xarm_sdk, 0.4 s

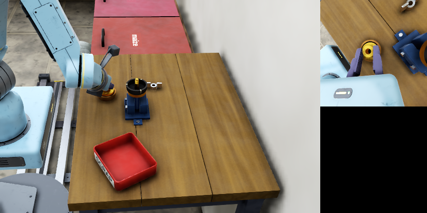R 391 7 47, 32 63 -70, 89 -46 0, 25. Camera 431 -836 666, 10 76 -64, 99 -10 4
arm.set_servo_cartesian([391.1, 7.2, 47.2, -179.6, -45.3, 62.3])
arm.set_gripper_position(292)

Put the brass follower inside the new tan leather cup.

arm.set_servo_cartesian([391.6, 8.6, 31.5, -179.0, -45.3, 61.9])
arm.set_gripper_position(423)
